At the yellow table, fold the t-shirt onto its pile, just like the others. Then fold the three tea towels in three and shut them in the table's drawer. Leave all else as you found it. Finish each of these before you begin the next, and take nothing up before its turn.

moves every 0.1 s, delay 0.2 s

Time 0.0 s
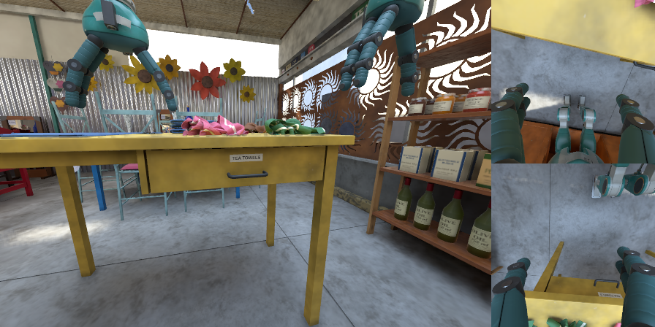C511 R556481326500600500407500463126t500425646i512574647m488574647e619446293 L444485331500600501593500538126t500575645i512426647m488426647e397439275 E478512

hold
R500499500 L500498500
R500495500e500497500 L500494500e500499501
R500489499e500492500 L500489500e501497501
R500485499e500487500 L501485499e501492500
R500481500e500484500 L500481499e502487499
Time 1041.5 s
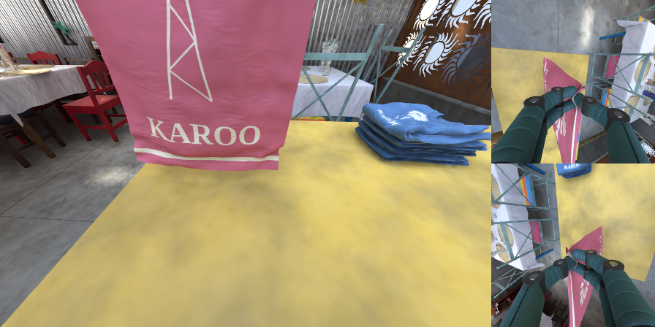C538 R515451311502589546496546411000t500495646i512507647m488505647e580395250 L453450314502589546504454589000t500509643i512497645m488497646e392406244 E500538

L500495500501500500500
hold
L500500500
R500500500
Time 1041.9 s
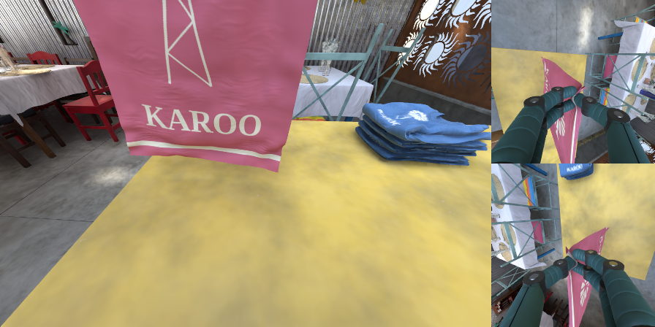C538 R515448311502588547496547412000t500495646i512507647m488505647e580394249 L453447314502588547504453588000t500509643i512497645m488497646e392406243 E500538

hold
hold
hold
hold
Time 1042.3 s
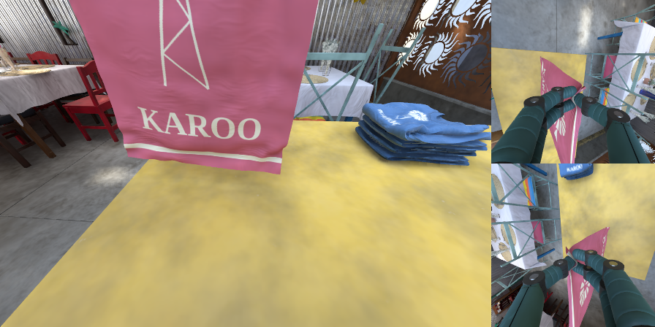C538 R515448311502588547496547412000t500495646i512507647m488505647e580394249 L453447314502588547504453588000t500509643i512497645m488497646e392406243 E500538

hold
hold
E500499
E500488
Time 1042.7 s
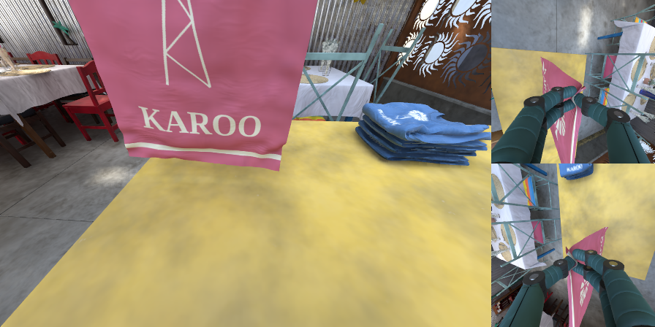C538 R515448311502588547496547412000t500495646i512507647m488505647e580394249 L453447314502588547504453588000t500509643i512497645m488497646e392406243 E500538

E500466
E500444
E500437
E500452
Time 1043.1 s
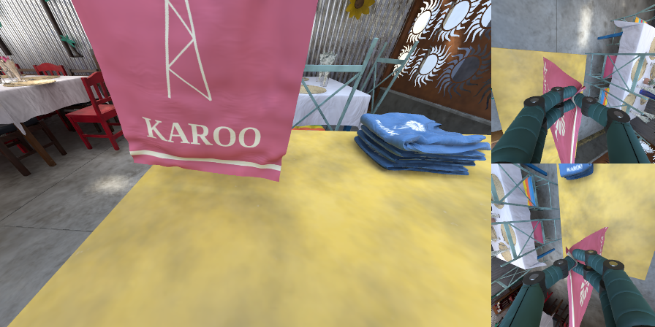C531 R515450310502588547496547412000t500495646i512507647m488505647e580396248 L453449313502588547504453588000t500509643i512497645m488497646e392408242 E500532

hold
hold
hold
hold
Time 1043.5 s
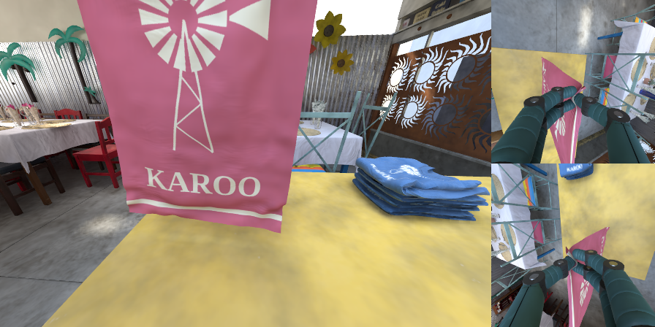C522 R515453309502588547497547412000t500495646i512507647m488505647e580400248 L453452312502588547504453588000t500509643i512497645m488497646e392411241 E500522

hold
hold
hold
hold
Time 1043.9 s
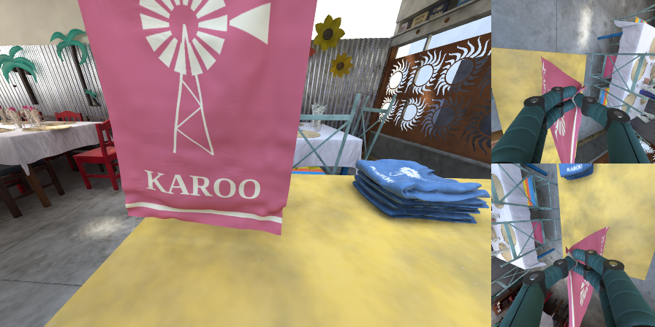C522 R515453309502588547497547412000t500495646i512507647m488505647e580400248 L453452312502588547504453588000t500509643i512497645m488497646e392412241 E500522

hold
hold
hold
hold
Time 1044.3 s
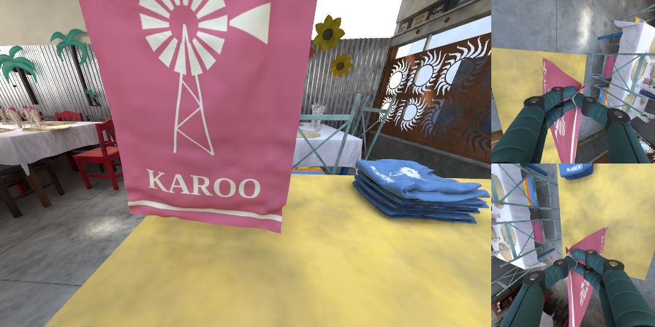C522 R515453309502588547497547412000t500495646i512507647m488505647e580400248 L453452312502588547504453588000t500509643i512497645m488497646e392412241 E500522

hold
hold
B496500500
B487500499
B476499498
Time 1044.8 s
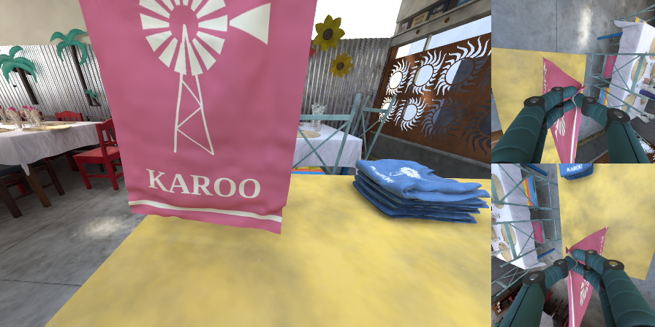C522 R515454310502588547497547412000t500495646i512507647m488505647e580400247 L453453312502588547504453588000t500509643i512497645m488497646e392411241 E500522

B466499498
B456499498
B449499497
B443499497
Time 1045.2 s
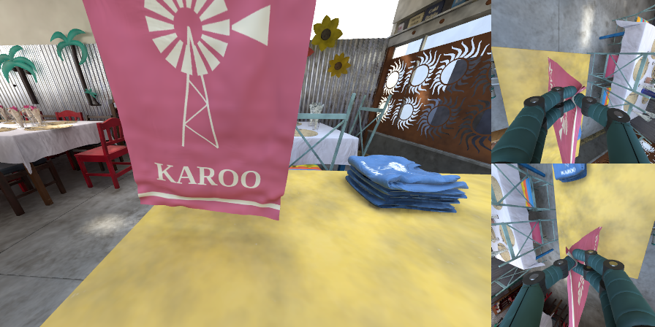C522 R515453309502588547497547412000t500495646i512507647m488505647e580400247 L453452312502588547504453588000t500509643i512497645m488497646e392411241 E500522

B437499496
B434499496
B433498496
B433498496
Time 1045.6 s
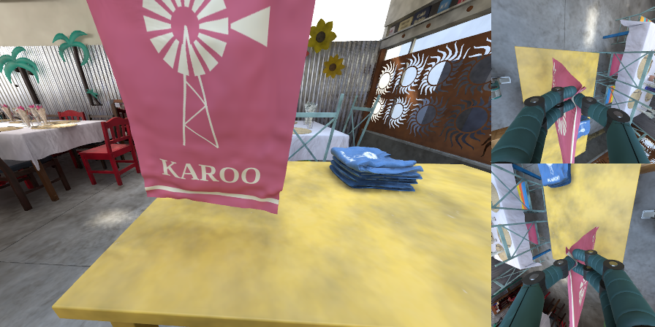C522 R515454310502588547497547412000t500495646i512507647m488505647e580400248 L453453312502588547504453588000t500508643i512497645m488497646e392411241 E500522

B436499496
B441499497
B446499497
B453499497
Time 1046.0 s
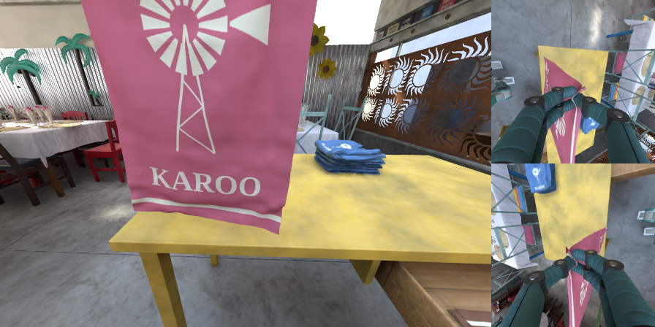C521 R515453309502588547497547412000t500495646i512507647m488505647e580400251 L453452312502588547504453588000t500508643i512497645m488497646e392412244 E500522

B460499498
B470499498
B481499499
B492500499
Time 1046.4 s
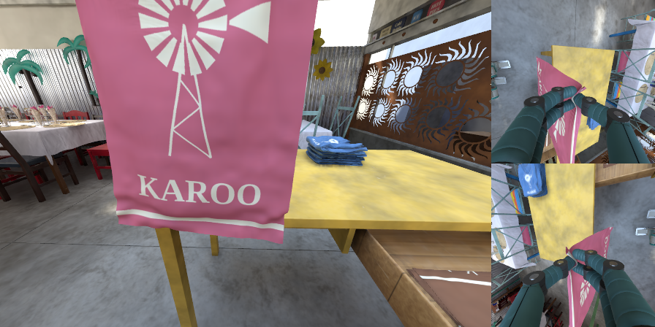C521 R515453309502588547497547412000t500495646i512507647m488505647e580400250 L453452312502588547504453588000t500508643i512497645m488497646e392412243 E500522

B499499500
B501497500
B500495500
B499492500
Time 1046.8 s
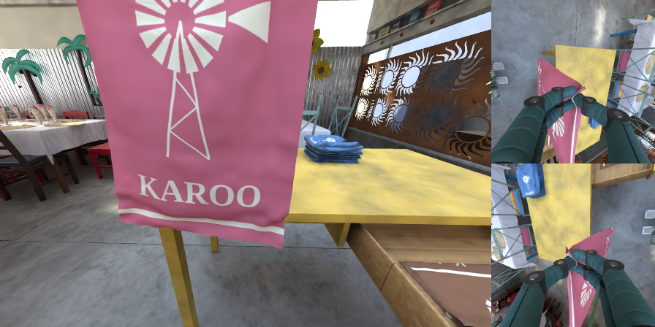C522 R515454310502589546497546412000t500495646i512507647m488505647e580400247 L453453312502588547504453588000t500508643i512497645m488497646e392411241 E500522

B499489500
B499487500
B499485500
B499483500
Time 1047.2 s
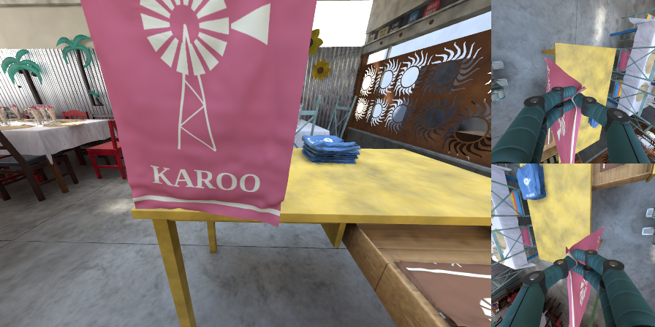C522 R515454309502588547497547412000t500495646i512507647m488505647e579400248 L453452312502588547504453588000t500508643i512497645m488497646e391412241 E500522

B499481500
B499478500
B499476500
B499474500
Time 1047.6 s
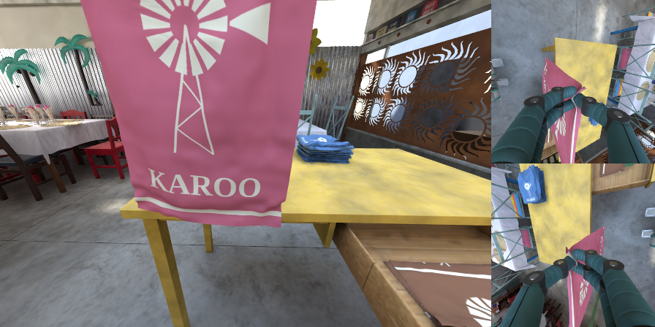C522 R515453309502588547497547412000t500495646i512507647m488505647e580400248 L453452312502588547504453588000t500508643i512497645m488497646e392412241 E500522

B498472500
B498470500
B499469500
B499468500
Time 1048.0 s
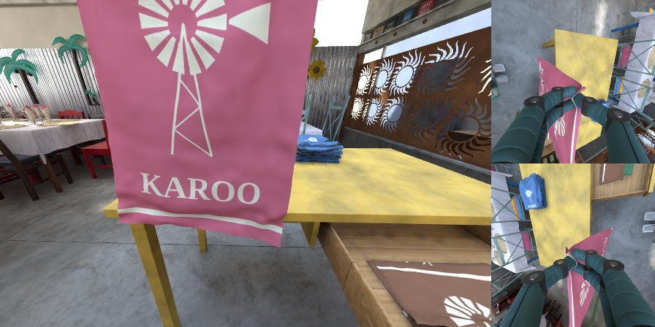C522 R515454309502588547497547412000t500495646i512507647m488505647e580400248 L453453312502588547504453588000t500508643i512497645m488497646e392412241 E500522

B499466499
B498464499
B498463500
B498463500
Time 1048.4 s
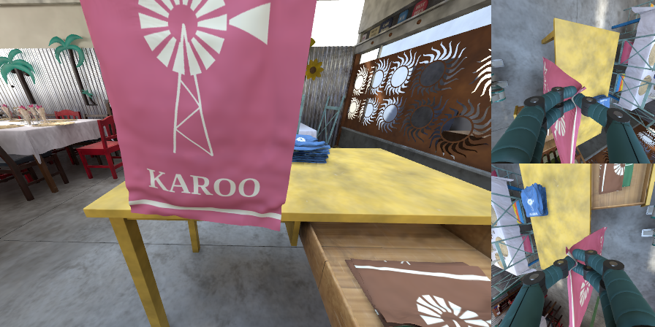C522 R515454310502588547497547412000t500495646i512507647m488505647e578400248 L453453312502588547504453588000t500508643i512497645m488497646e390411241 E500522

B498462500
B499461500
B499461500
B498460500
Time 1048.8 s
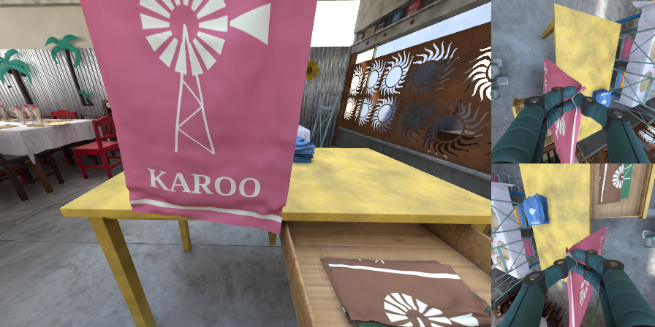C522 R515453309502588547497547412000t500495646i512507647m488505647e578400248 L453453312502588547504453588000t500508643i512497645m488497646e390412241 E500522

B498460500
B498460500
B498460500
B498460499
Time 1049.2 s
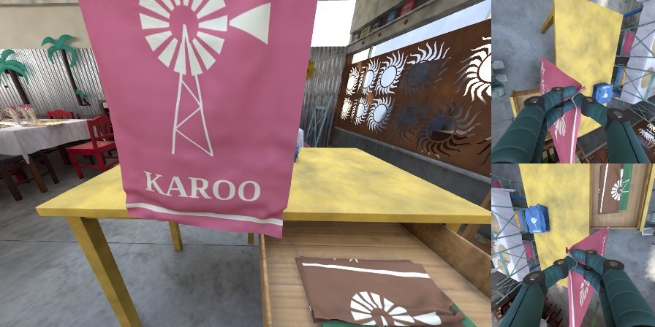C522 R515453309502588547497547412000t500495646i512507647m488505647e578400248 L453452312502588547504453588000t500508643i512497645m488497646e390412241 E500522

B499460499
R500500500 B499461500
B498462500
B498463500
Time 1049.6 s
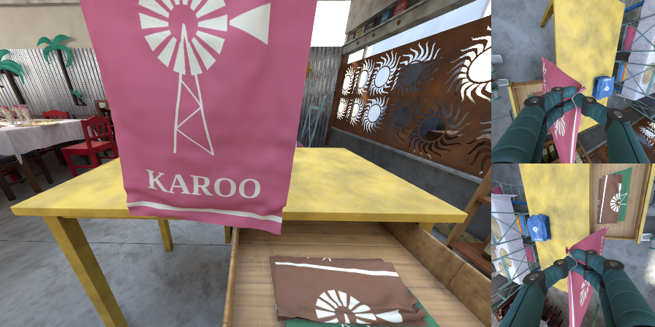C522 R515454310502588547496547412000t500495646i512507647m488505647e578400248 L453452312502588547504453588000t500508643i512497645m488497646e390412241 E500522

B498464500
B499464500
B499466500
B499468500
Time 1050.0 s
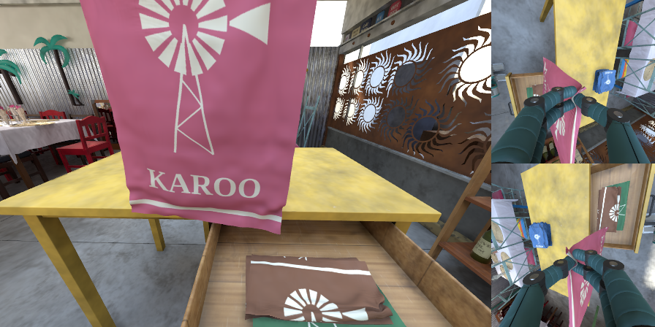C522 R515453309502588547497547412000t500495646i512507647m488505647e578400248 L453452312502588547504453588000t500508643i512497645m488497646e390412241 E500522

B498469500
B498471500
B499472500
B499474500
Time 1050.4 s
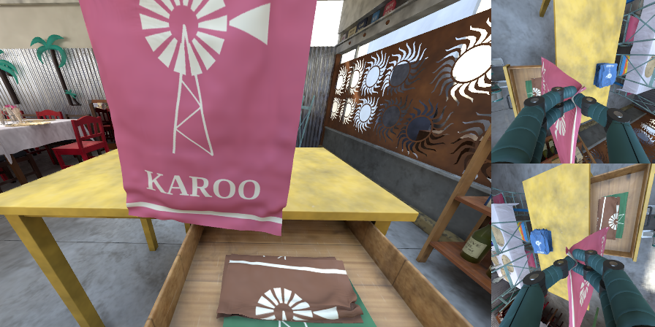C522 R515453309502588547497547412000t500495646i512507647m488505647e578400248 L453452312502588547504453588000t500508643i512497645m488497646e391412241 E500522

B499476500
B499478499
B499481499
B499483500
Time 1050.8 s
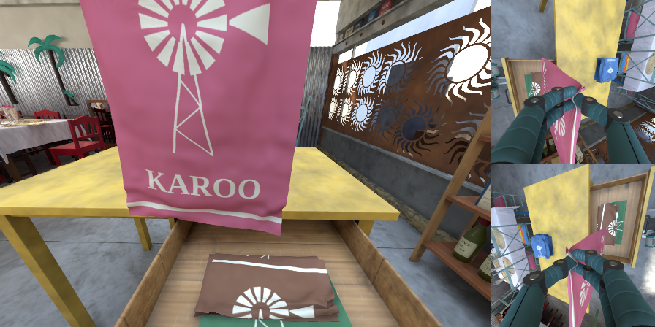C522 R515454310502588547497547412000t500495646i512507647m488505647e579400248 L453452312502588547504453588000t500508643i512497645m488497646e391412241 E500522

B499485500
B500487500
B500489500
B500492500
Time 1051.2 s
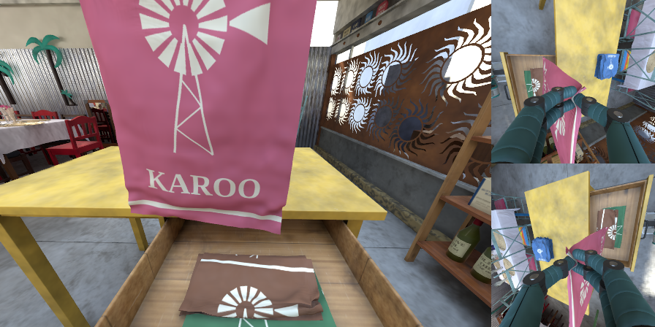C522 R515454309502588547497547412000t500495646i512507647m488505647e580400248 L453452312502588547504453588000t500508643i512497645m488497646e392412241 E500522

B500495500
B500497500
hold
hold
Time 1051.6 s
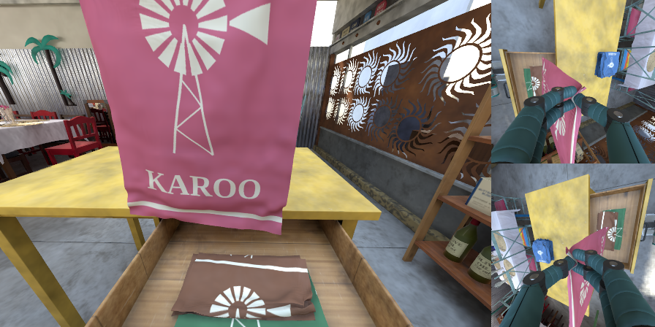C522 R515454309502588547497547412000t500495646i512507647m488505647e580400248 L453452312502588547504453588000t500508643i512497645m488497646e392412241 E500522

hold
hold
hold
hold
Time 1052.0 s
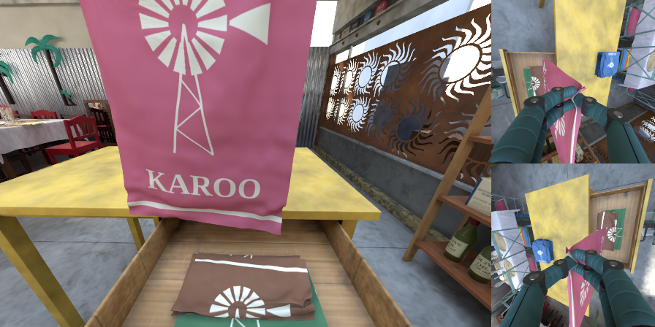C522 R515454309502588547497547412000t500495646i512507647m488505647e580400248 L453452312502588547504453588000t500508643i512497645m488497646e392412241 E500522

hold
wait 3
E500507
E500528
E500553
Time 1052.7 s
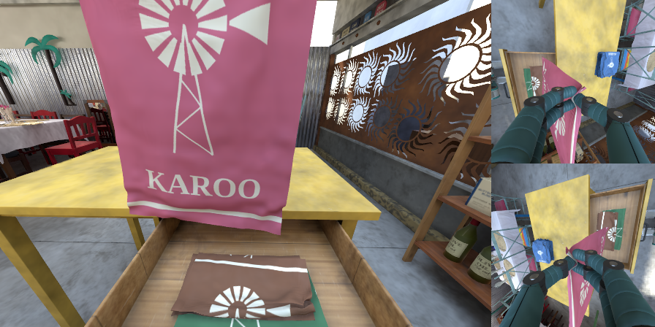C522 R515453309502588547497547412000t500495646i512507647m488505647e580400248 L453452312502588547504453588000t500508643i512497645m488497646e392412241 E500522

E500569
E500563
hold
hold
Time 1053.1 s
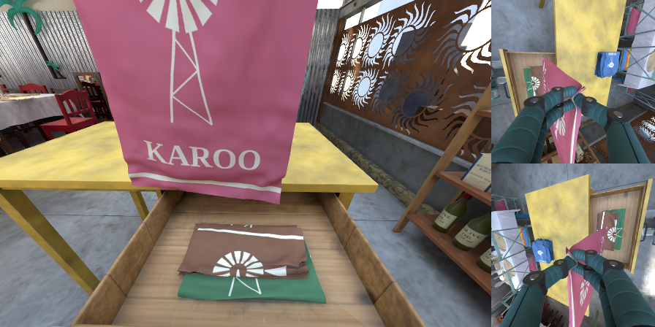C536 R515448311502588547496547412000t500495646i512507647m488505647e580395249 L453447314502588547504453588000t500508643i512497645m488497646e392406243 E500536

hold
hold
hold
hold
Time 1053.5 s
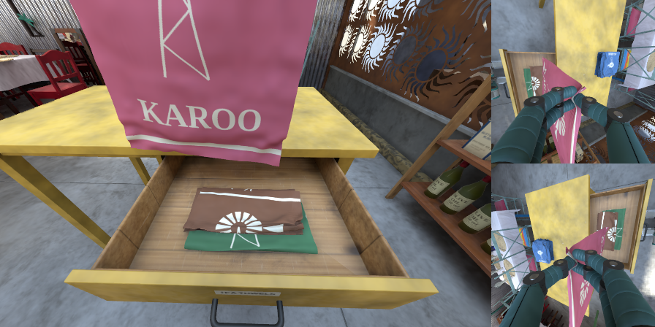C540 R515447311502588547496547412000t500495646i512507647m488505647e580393250 L453446314502588547504453588000t500508643i512497645m488497646e392405243 E500540

hold
R502502499 L502502498
R504504498499499500500 L504505496499499500500
R507506496498499500500 L507508494498499500500
R509508494497499500500 L508511492497499500500
R510511493496499500500 L510515489496499500500
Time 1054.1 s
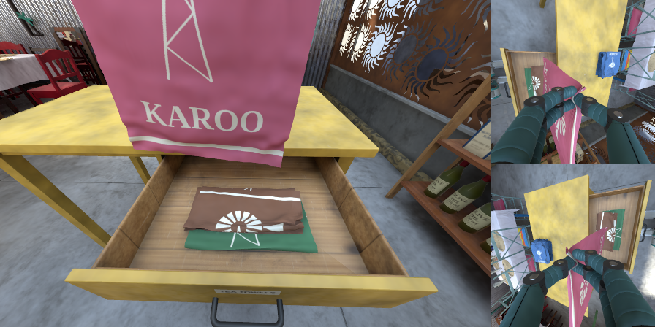C540 R517449310502589545497545411000t500495646i512507647m488505647e582394249 L455448313502589546503454589000t500508643i512497645m488497646e393405244 E500540

R511513492496498500500 L511517487496498500500
R512514491496498500500 L512519487496498500500
R512514491496498500500 L512519487496498500500
R511515490496499500500 L510520486495498500500
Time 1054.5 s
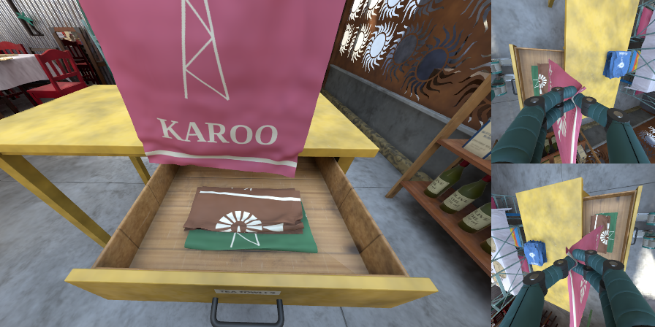C540 R522455306500592540500540408000t500495646i512507647m488505647e587396249 L460456307501592540501460592000t500508643i512497645m488497646e395404246 E500540

R510516489496499500500 L509520485495498500500
R509517489496499500500 L509519485496499500500
R510517489496499500500 L509519485496499500500e507497503
R509517489495499500500 L509520486496499500500
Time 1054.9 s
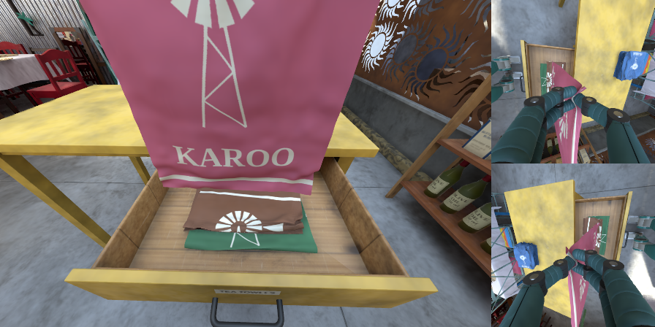C540 R526461302500594535501535406000t500495646i512507647m488505647e592399249 L464464301500594535499465594000t500508643i512497645m488497646e397404248 E500540

R509518489495499500500e509504498 L508520486496499500500
R507519489496499500500 L507522487496499500500
R506519489496499500500 L506523488496499500500
R505521491496499499500 L504523489496499500500
